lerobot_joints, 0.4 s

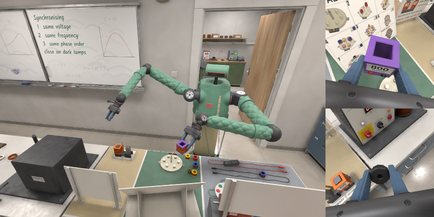R joints 27 121 -47 104 -100 26 45, 583 -916 247, 65 -36 -67, -49 -87 0, 35. L joints 86 15 -76 99 -130 67 50, 833 -239 275, 63 -48 -61, -61 -79 0, 56. Torso joints 619. Base. Camera 1639 -211 933, -88 -18 -45, -20 98 -1
{"right_j1.pos": 26.7, "right_j2.pos": 120.9, "right_j3.pos": -47.0, "right_j4.pos": 103.7, "right_j5.pos": -99.7, "right_j6.pos": 26.2, "right_j7.pos": 44.6, "right_grip.pos": 32, "left_j1.pos": 86.1, "left_j2.pos": 14.6, "left_j3.pos": -75.6, "left_j4.pos": 98.9, "left_j5.pos": -130.4, "left_j6.pos": 67.2, "left_j7.pos": 49.5, "left_grip.pos": 51, "t1.pos": 619.0, "forward.pos": 0.0, "left.pos": 0.0, "turn_left.pos": 0.0}

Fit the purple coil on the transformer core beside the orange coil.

{"right_j1.pos": 26.7, "right_j2.pos": 120.9, "right_j3.pos": -47.0, "right_j4.pos": 103.8, "right_j5.pos": -99.7, "right_j6.pos": 26.2, "right_j7.pos": 44.6, "right_grip.pos": 0, "left_j1.pos": 86.0, "left_j2.pos": 14.6, "left_j3.pos": -75.6, "left_j4.pos": 99.1, "left_j5.pos": -130.6, "left_j6.pos": 67.2, "left_j7.pos": 49.6, "left_grip.pos": 42, "t1.pos": 619.1, "forward.pos": -15.3, "left.pos": -84.6, "turn_left.pos": -3.8}
